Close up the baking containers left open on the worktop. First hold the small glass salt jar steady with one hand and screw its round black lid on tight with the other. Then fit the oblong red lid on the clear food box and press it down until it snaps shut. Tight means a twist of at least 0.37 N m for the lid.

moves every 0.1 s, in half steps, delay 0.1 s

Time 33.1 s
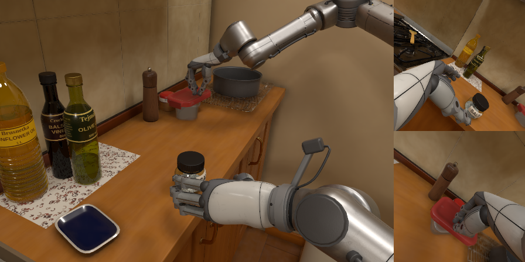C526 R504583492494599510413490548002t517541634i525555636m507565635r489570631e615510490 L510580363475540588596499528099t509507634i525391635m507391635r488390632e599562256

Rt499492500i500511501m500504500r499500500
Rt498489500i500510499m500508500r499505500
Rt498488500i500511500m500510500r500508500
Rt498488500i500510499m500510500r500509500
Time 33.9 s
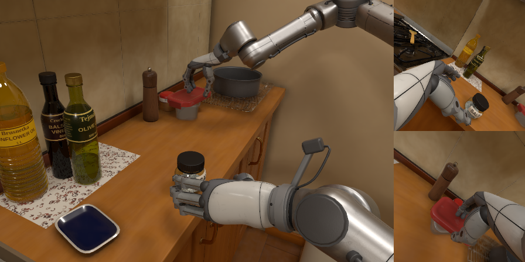C526 R504583492494599510413490548046t513519634i525580636m507583635r489582631e615510490 L510580363475540588596499528099t509507634i525391635m507391635r488390632e599562256

Rt498489500i500513500m500511500r500513500
Rt498489499i500512500m500511500r500513500
Rt498489499i500511500m500511500r500512500
Rt498489500i500511500m500511500r500511500
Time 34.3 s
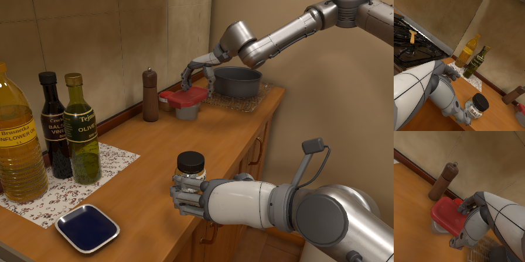C526 R504583492494599510413490548075t511506634i525597636m507597635r488598631e615510490 L510580363475540588596499528099t509507634i525391635m507391635r488390632e599562256

Rt498488500i500509500m500511500r500511500
Rt499494500i500510499m500510500r500510500
Rt499494499m500507500
hold
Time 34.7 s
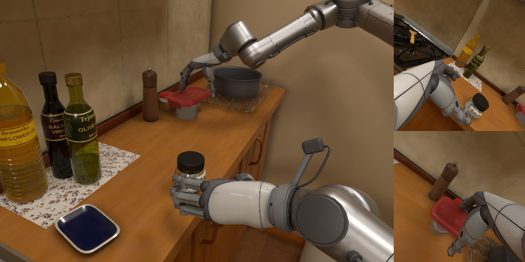C526 R504583492494599510413490548101t509493634i525610635m507610635r488611632e615510490 L510580363475540588596499528099t509507634i525391635m507391635r488390632e599562256

R498496502498502500500
R484492510492506496500
R470488516486510492500
R466492515488510492500
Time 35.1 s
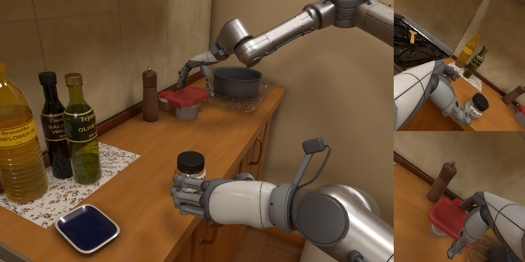C526 R501582494496600505414494551103t509490633i525612635m507612635r488613632e613510489 L510580363474540588596500528099t509507634i525391635m507391635r488390632e599562256

R472500510492508494500
R488510506
R500518502
R506520500
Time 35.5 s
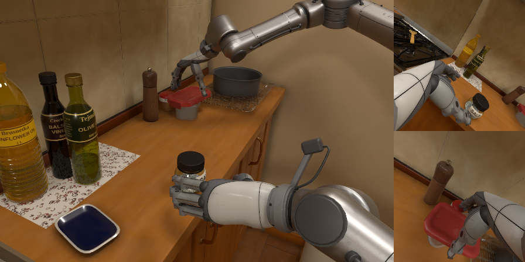C526 R496584496501600500416500555103t509490633i525612635m507613635r488613632e605510486 L510580363475540588596499528099t509507634i525391635m507391635r488390632e599562256

R506516498
R512508492
R520502486
R526498484
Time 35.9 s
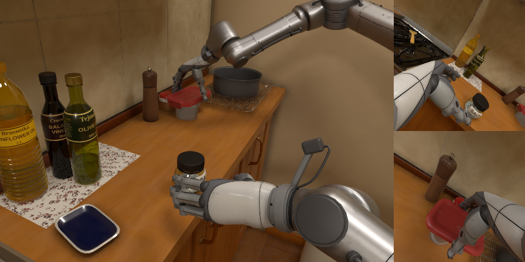C526 R497588495500600500416500555103t509490633i525613635m507613635r488613632e605511486 L510580363475540588596499528099t509507634i525391635m507391635r488390632e599562256

R526498482
R520500486
R514502492
hold
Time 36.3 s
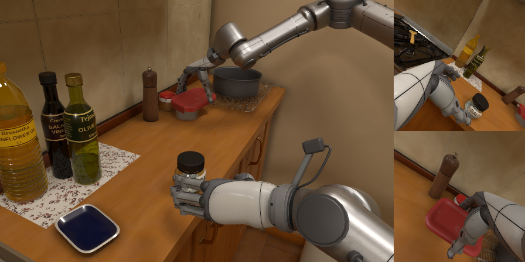C526 R502588492500600501416500555103t509490633i525613635m507613635r488613632e609510488 L510580363475540588596499528099t509507634i525391635m507391635r488390632e599562256

R504500498i500499501
Ri500499500
Ri500499500
hold
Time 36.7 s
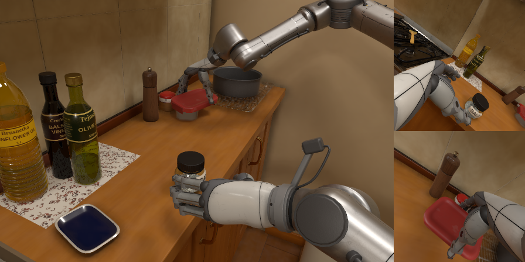C526 R502588492500600500416500555103t509490633i525610635m507613635r488613632e610510488 L510580363475540588596499528099t509507634i525391635m507391635r488390632e599562256

Ri500503499
Ri500504499
R502498494500510502500i500505498
R500498488502524504500
R500498486506526506500i500501500
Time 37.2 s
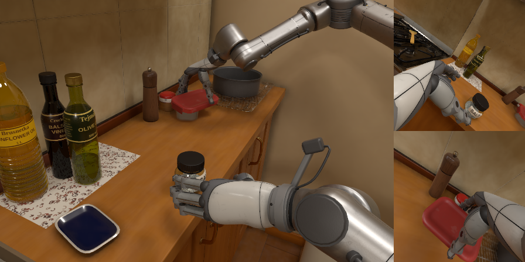C526 R502589492500600500418500557103t509490633i525612635m507613635r488613632e609510488 L510580363475540588596499528099t509507634i525391635m507391635r488390632e599562256

R500502486510520510500
R502504492512510512500
R504504496512504510500
R504500498508502506500
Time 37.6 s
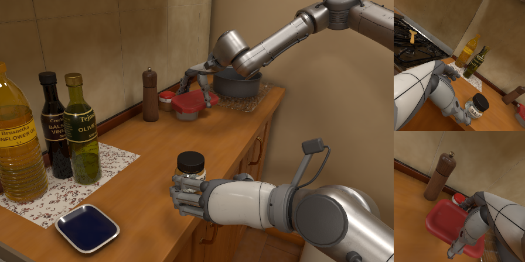C526 R501589489493600507428490569103t509490633i525613635m507613635r488613632e607511487 L510580363475540588596499528099t509507634i525391635m507391635r488390632e599562256

R502498498504500504500
hold
hold
hold
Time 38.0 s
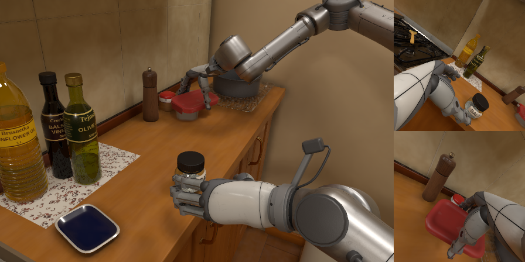C526 R501590490490599511429485568103t509490633i525613635m507613635r488613632e607511487 L510580363475540588596499528099t509507634i525391635m507391635r488390632e599562256

hold
hold
R504496500
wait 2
Rt500502501i500498501
Rt501506501i500494501m500496500r500497500
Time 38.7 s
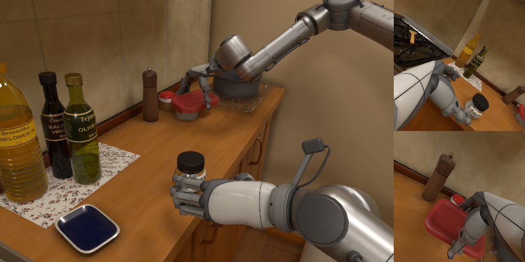C526 R501590490490599511429485568103t509490633i525613635m507613635r488613632e607511487 L510580363475540588596499528099t509507634i525391635m507391635r488390632e599562256

R502500498t501505501i500494501m500495500r500495500
Rt500501500i501500500
Rt500499500i500504499m500495500r500496500
Rm500495500r500496500
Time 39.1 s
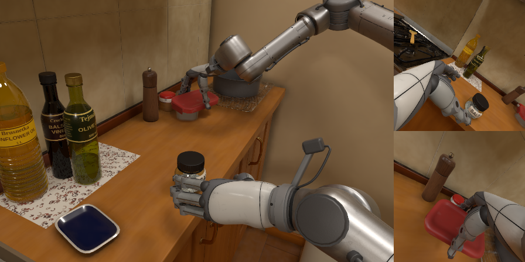C526 R501590490490599511429485569101t509491633i525609636m507608635r488608632e607511487 L510580363475540588596499528099t509507634i525391635m507391635r488390632e599562256

Rm500495500r500496500
Rt500506502i500497501m500499500r500498500
R504496500t500522504i500488503m500495500
Rt501536503i499481504m500491500
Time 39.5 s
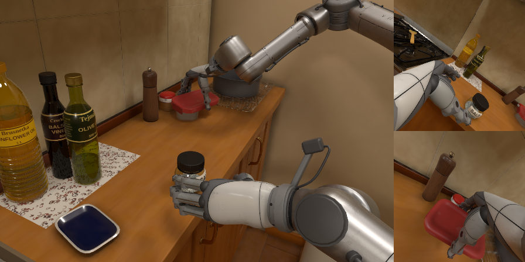C526 R501590490490599511429485568100t509491633i525610636m507605635r488605631e607511487 L510580363475540588596499528099t509507634i525391635m507391635r488390632e599562256

R504494500t500539502i499481503m500488500r500493501
R502478498t500538502i499480503m500485500
R502462500500498500500t500536502r500492501
R500456506496486496500t500536501
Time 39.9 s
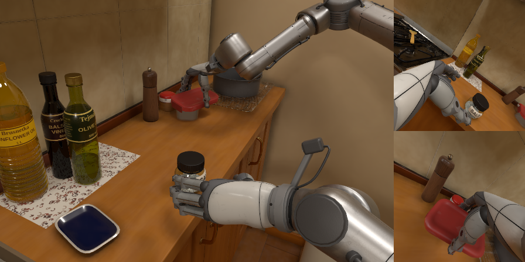C526 R501587490490599511428485568094t510496635i525607637m507605635r488605632e608511487 L510580363475540588596499528099t509507634i525391635m507391635r488390632e599562256

R496460512490474494500t500537501
R492470518486464494500t500538501
R490478520484458494500t500537501
R490484522482456494500t499537501
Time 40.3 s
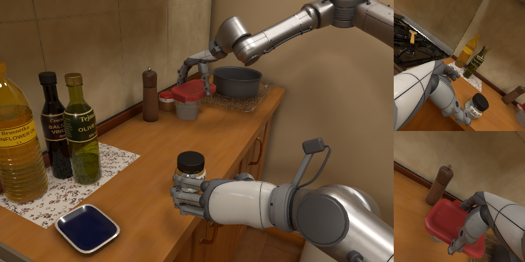C526 R500581493494600501415494552093t510496635i525606637m507605635r489605632e612510489 L510580363475540588596500528099t509507634i525391635m507391635r488390632e599562256

R490488522484456494500t499537501
R488492524484456494500t499537501
R488496524484458492500t499537501
R488500522484458492500t499537501
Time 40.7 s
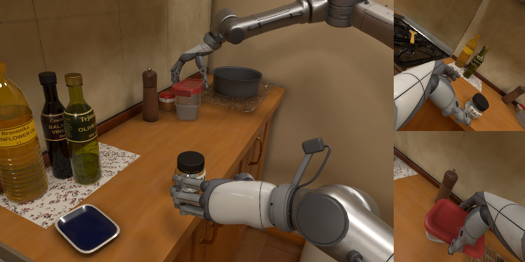C526 R497579498501599487403504522093t510496635i525606637m507605635r489605632e609509488 L510580363475540588596500528099t509507634i525391635m507391635r488390632e599562256

R488502518484458494500t499537501e413518455
R492498506490472498500t499537501e433514465
R498494498t499537501r501493501
Rt498537501
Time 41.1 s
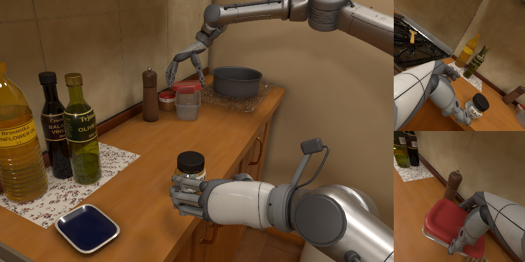C526 R494580501508597479400508498093t510496635i525606637m507605635r489605632e596512481 L509580363475540588596499528099t509507634i525391635m507391635r488390632e599562256

Rt498537501
Rt498537501
Rt498537501
R502500498t498537501
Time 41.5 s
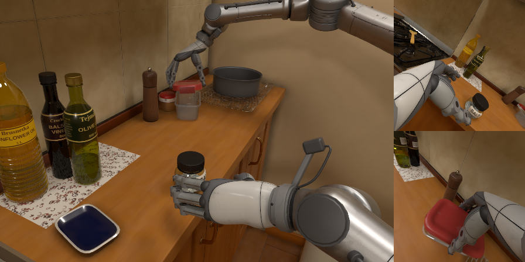C526 R495580501508597479400508498093t510496635i525606637m507605635r489605632e595511481 L510580363475540588596499528099t509507634i525391635m507391635r488390632e599562256

Rt498536501
R504496496t498536501
Rt498536501
Rt498537501i499482502
Rt498537501
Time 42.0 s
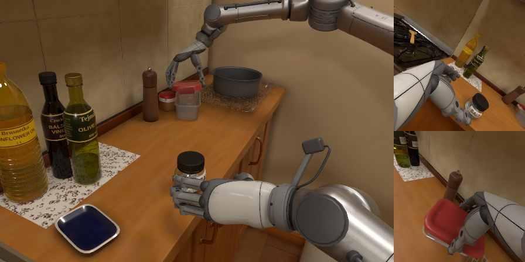C526 R494580500508597479400508498093t510495634i525606637m507604635r489605632e595512481 L510580363475540588596499528099t509507634i525391635m507391635r488390632e599562256

R504502498t498537501
R502512500500500502500t498537501i499484502
R502518500t498537501
R504516500t498537501
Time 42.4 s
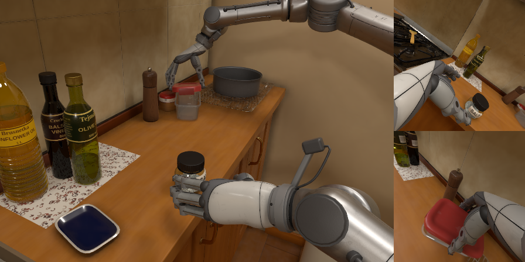C526 R494582501508598479400507498093t510495634i525605637m507604635r489605632e595512481 L510580363475540588596499528099t509507634i525391635m507391635r488390632e599562256

R506510494t498537501
R510502486t498536501r500493501
R516498480500502500500t497536501
R520498476500508500500t497536501
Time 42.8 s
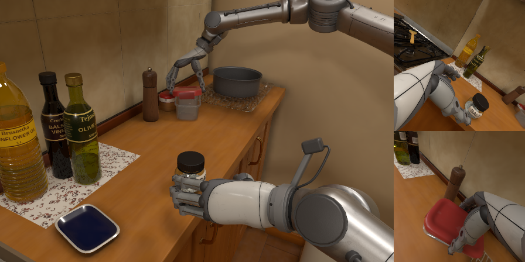C526 R495585499508598479400507498093t510495634i525605637m507604635r489605632e596513481 L510580363475540588596499528099t509507634i525391635m507391635r488390632e599562256

R522498470500514500500t497536501
R527498464500518500500t497536501r500494500
R529498462500520500500t497536501
R525496464498518502500t497536501
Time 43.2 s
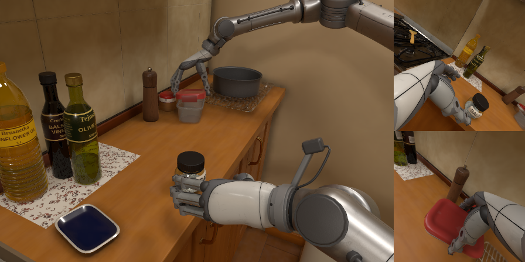C526 R499585493506598479401508509093t510495634i525605637m507604635r489605632e604510486 L510580363475540588596499528099t509507634i525391635m507391635r488390632e599562256

R516496472498514502500t497536501r500493501
Rt497536501r500492501
R504498496t497536501
Rt497536501r500493501
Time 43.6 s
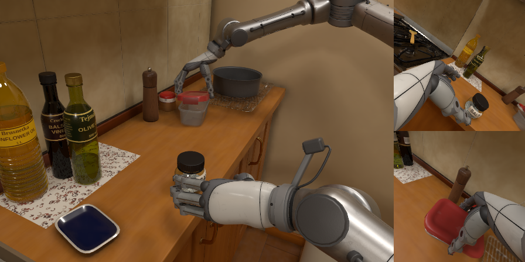C526 R502585489503597478402507517093t510495634i525605637m507604635r489605632e611509488 L510580363475540588596499528099t509507634i525391635m507391635r488390632e599562256

R504496498t497536501
R504498496504500498500t497536501
R504506492514498498500t497536501
R504512490518498500500t497536501i500484502
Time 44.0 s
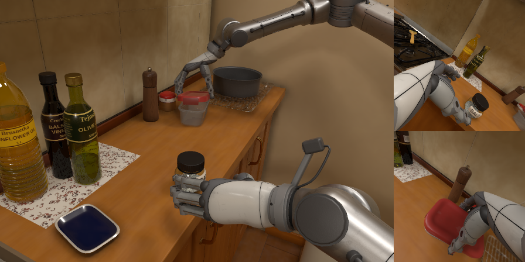C526 R502585489504598480402507517093t510495634i525605637m507604635r489605632e611509488 L510580363475540588596500528099t509507634i525391635m507391635r488390632e599562256

R504512490518500502500t497536501
R504510492518500502500t496536501
R504508494516500502500t496536501
R504508494512500504500t496536501
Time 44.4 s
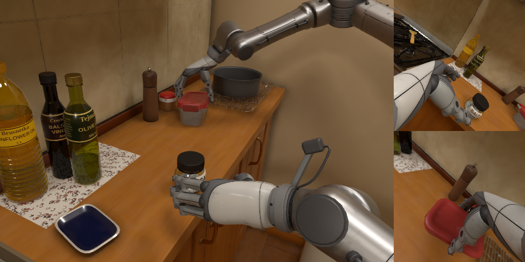C526 R502589487503600494402504518093t510495634i525605637m507604635r489605632e611510488 L510580363475540588596499528099t509507634i525391635m507391635r488390632e599562256

R504510496510500504500t496536501
R504508498506500502500t496536501
Rt496536501
Rt496536501m499485500
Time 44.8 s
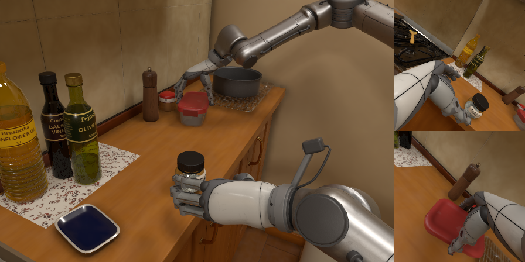C526 R502590487501600500402501518093t510495634i525605637m507604635r489605632e611510489 L510580363475540588596499528099t509507634i525391635m507391635r488390632e599562256

R504498498500500500500t496536501
Rt496536501
Rt496536501
R502504498t496536501
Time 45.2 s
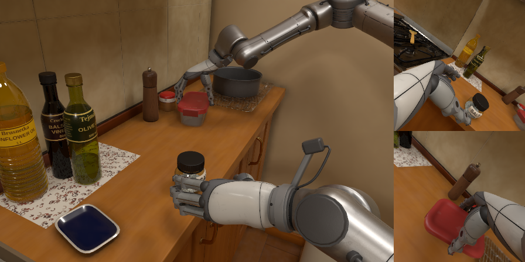C526 R502590487501600500402501518093t510495634i525605637m507604635r489605632e611510489 L510580363475540588596499528099t509507634i525391635m507391635r488390632e599562256

R502510498t496536501
R502516498t496536501
R502522498t496536501
R502526498t496536501i499485502
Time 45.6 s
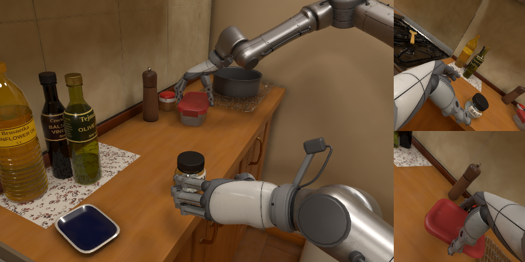C526 R502591487500600500402500518093t509495634i525604637m507604635r489604632e611510489 L510579363474540588596500528099t509507634i525391635m507391635r488390632e599562256

R502532500t501540502i499483503m499488500r500496500
R504530500t501540502
R504530500t501540502
Rt501540502m500488500r500495500
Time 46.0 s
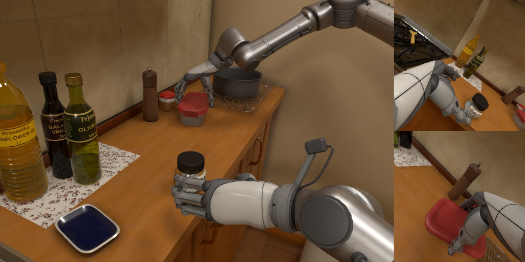C526 R502592487499600500402499518094t509495634i525607637m506604635r489605631e610510488 L510579362474540588596500528099t509507634i525391635m507391635r488390632e599562257

Rt501540502
Rt501540502r500494501
R502522500t501540502
R502506500t501540502
R502492500t501540501
R504478500t501540502r500495500
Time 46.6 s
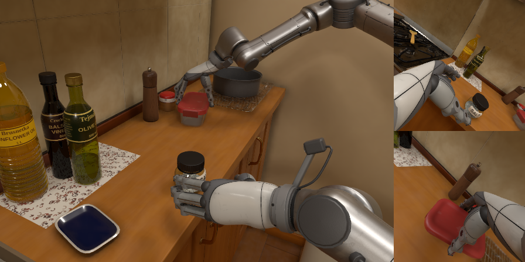C526 R502591487500600500402500518094t509494634i525606637m507604635r489604632e611510488 L510580363475540588596500528099t509507634i525391635m507391635r488390632e599562257

R504474498t501540502
R506478496t501539502
Rt501539502
Rt501539502r500494501
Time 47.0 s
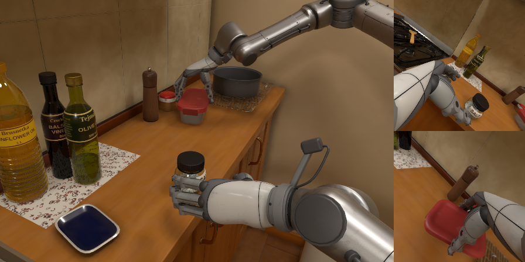C526 R502588487501600500402501518094t509495634i525606637m507604635r489605631e612510489 L510580363475540588596500528099t509507634i525391635m507391635r488390632e599562256

Rt501540502
Rt501540502
Rt501539502
Rt501539502
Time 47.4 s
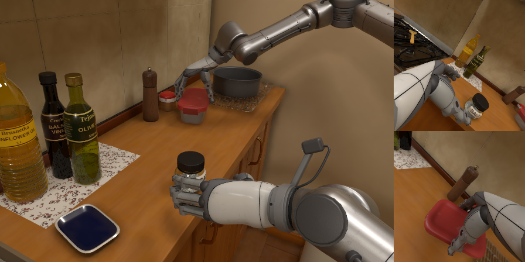C526 R502588487501600500402501518094t509495634i525606637m507604635r489605632e612510489 L510580363475540588596499528099t509507634i525391635m507391635r488390632e599562256

R504502498t501539502
R504512498t501540502i498480503
R502516498t501540502
R502510498t501539502
R504504498t501540502r500495500
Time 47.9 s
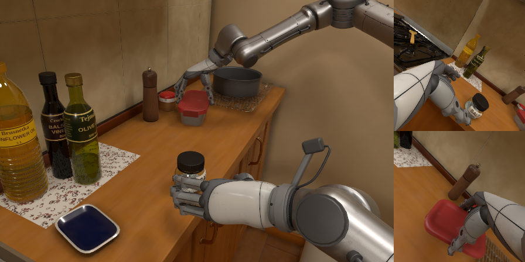C526 R502590487501600500402501518094t509495634i525607637m507604635r489605632e611510489 L510580363475540588596499528099t509507634i525391635m507391635r488390632e599562256

Rt501540502
Rt501540502
Rt501540502r500494501
Rt501538502i499482503m500488500
Rt500518503i500491502m500494500r500497500
R502500500t500499500i500499500m500500501r500500499
R502498500i500499500m500501500r500501500
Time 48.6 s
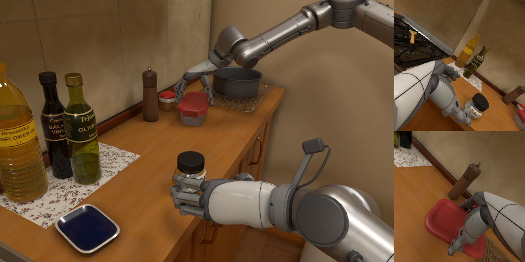C526 R502591487501600500402501518095t509494634i525607637m507604635r488605632e611510489 L510580363475540588596499528099t509507634i525391635m507391635r488390632e599562256

Rt500501500
Rt500501500m500501499r500502500
Rm500502500r500502500
R504484498t500501500
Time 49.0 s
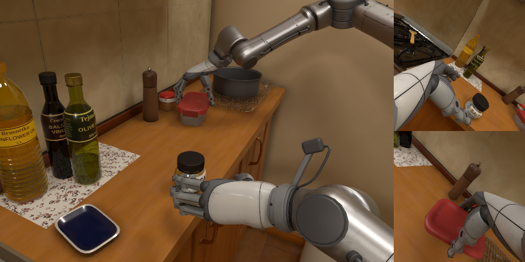C526 R502591487501600500402501518098t509492633i525607636m507606635r488606631e611510489 L510580363475540588596499528099t509507634i525391635m507391635r488390632e599562256

R506462498
R510440496t500502501
R518428494t500500501i500501500m500501500r500501500
R526424494t500499500i500504499m500504500r500505500
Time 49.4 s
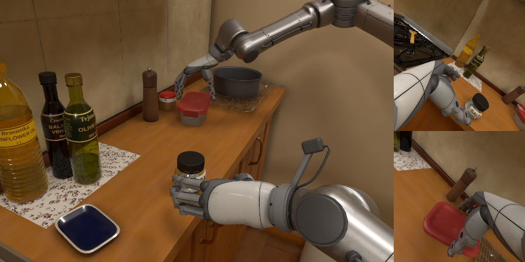C526 R503584487501600500402501518098t509493634i525606636m507608635r488608631e614509489 L510580363475540588596499528099t509507634i525391635m507391635r488390632e599562256

R534432493t500498499i500504499m500505500r500505500
R538442493i500504499e532504510
R536452495t500498499e530510510
R526468494
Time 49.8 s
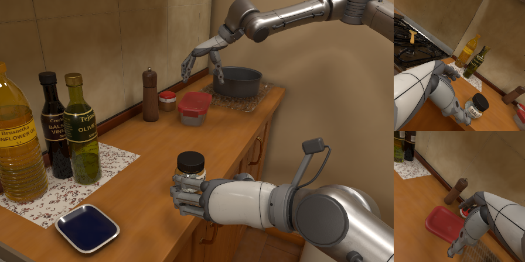C526 R509570486501600500402501518103t509492633i525611635m507612635r488613631e622508492 L510580363475540588596499528099t509507634i525391635m507391635r488390632e599562256

R512486496t500499500i500501500
hold
hold
hold
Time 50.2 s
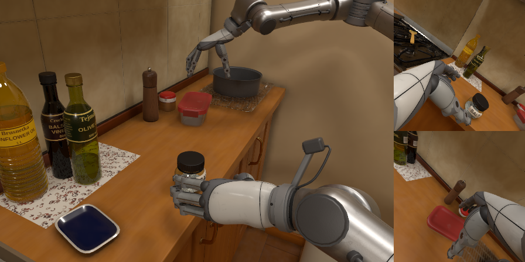C526 R512566485501600500402501518103t509490633i525612635m507613635r488613631e626509493 L510580363475540588596499528099t509507634i525391635m507391635r488390632e599562256

R504496500
hold
hold
hold
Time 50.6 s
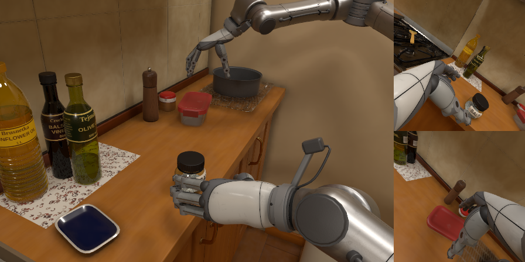C526 R512566486501600500402501518103t509490633i525612635m507613635r488613631e626509493 L510580363475540588596499528099t509507634i525391635m507391635r488390632e599562256

hold
hold
hold
hold
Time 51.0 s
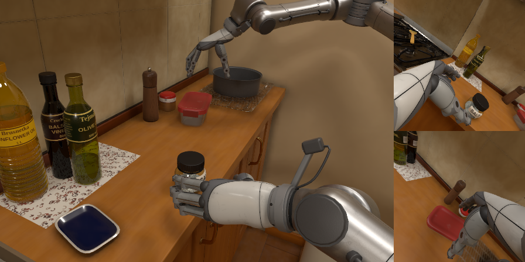C526 R512566486501600500402501518103t509490633i525612635m507613635r488613631e626509493 L510580363475540588596499528099t509507634i525391635m507391635r488390632e599562256

hold
hold
hold
hold
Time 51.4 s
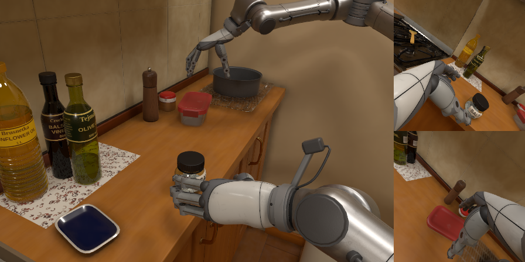C526 R512566485501600500402501518103t509490633i525612635m507613635r488613631e626509493 L510580363475540588596499528099t509507634i525391635m507391635r488390632e599562256

done
